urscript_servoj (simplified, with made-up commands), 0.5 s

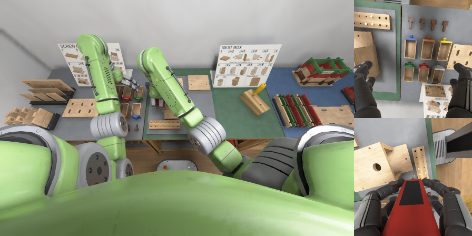R joints -39 -4 89 31 113 155 -17, 436 86 251, 1 0 -100, -98 19 -1, 34, tips 20 -25 146, 18 25 145, -18 27 146, -18 -23 145. L joints 15 -2 81 39 105 165 4, 521 311 243, 0 -1 -100, -6 100 -1, 126, tips 18 89 137, 18 -89 137, -18 -89 137, -18 89 136. Torso joints 800. Base. Head 0 65. Camera 94 2 784, 42 0 -91, 0 -100 0
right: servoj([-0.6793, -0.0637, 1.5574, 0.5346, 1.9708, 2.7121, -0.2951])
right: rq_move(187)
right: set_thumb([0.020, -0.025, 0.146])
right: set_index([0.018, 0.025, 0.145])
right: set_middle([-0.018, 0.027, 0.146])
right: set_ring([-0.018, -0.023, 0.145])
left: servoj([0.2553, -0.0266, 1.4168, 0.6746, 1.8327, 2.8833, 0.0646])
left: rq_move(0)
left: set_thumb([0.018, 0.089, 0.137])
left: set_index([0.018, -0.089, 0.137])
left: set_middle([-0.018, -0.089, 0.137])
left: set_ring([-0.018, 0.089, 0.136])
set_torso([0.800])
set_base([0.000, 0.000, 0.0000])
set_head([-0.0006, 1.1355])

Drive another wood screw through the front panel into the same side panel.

right: servoj([-0.7168, -0.2025, 1.4424, 0.7470, 2.0488, 2.6236, -0.1808])
right: rq_move(217)
right: set_thumb([0.018, 0.016, 0.123])
right: set_index([0.018, -0.026, 0.112])
right: set_middle([-0.018, -0.027, 0.111])
right: set_ring([-0.018, 0.027, 0.112])
left: servoj([0.2551, -0.0277, 1.4127, 0.6804, 1.8341, 2.8812, 0.0666])
left: rq_move(1)
left: set_index([0.018, -0.089, 0.136])
left: set_middle([-0.018, -0.090, 0.136])
left: set_ring([-0.018, 0.090, 0.137])
set_base([0.000, 0.000, -0.0001])
